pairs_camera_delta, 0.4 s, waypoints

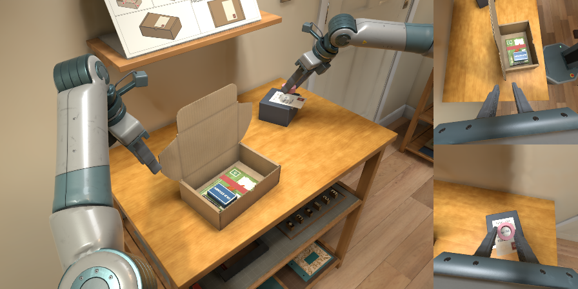R 252 -196 1107, -36 46 81, 74 -38 55, 47. L -154 41 740, 27 58 76, 69 44 -58, 36. Base. Camera 668, -3 -78 -62

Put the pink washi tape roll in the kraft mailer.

R: position x=-66 y=+101 z=-114 rotation rx=+0.8 ry=+0.1 rz=-1.5 grip=-10 | L: position x=+0 y=+0 z=+0 | base forward=+0 left=+0 turn_left=+0.0
